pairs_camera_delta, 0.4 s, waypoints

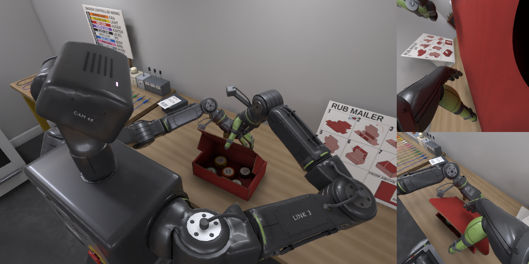R 107 21 834, -46 76 46, 22 -41 89, 96, tips 15 -12 123, 21 106 124, 4 106 126, -13 107 122, -28 105 102. L 167 64 1053, 25 71 66, -83 -20 52, 96, tips 15 12 123, 21 -106 124, 4 -107 125, -13 -107 121, -28 -104 102. Base. Camera 797, -6 -77 -64

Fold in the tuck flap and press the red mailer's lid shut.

R: position x=-15 y=-6 z=+11 rotation rx=+0.3 ry=+0.1 rz=+0.1 thumb thumb_x=+0 thumb_y=+0 thumb_z=+0 index index_x=+0 index_y=+1 index_z=+0 middle middle_x=+0 middle_y=+0 middle_z=+0 little little_x=+0 little_y=+0 little_z=+0 | L: position x=+0 y=+0 z=+0 rotation rx=+0.0 ry=+0.0 rz=-0.1 thumb thumb_x=+0 thumb_y=+0 thumb_z=+0 index index_x=+0 index_y=+1 index_z=+0 middle middle_x=+0 middle_y=+0 middle_z=+0 ring ring_x=+0 ring_y=+0 ring_z=+0 little little_x=+0 little_y=+0 little_z=+0 | base forward=+0 left=+0 turn_left=+0.0
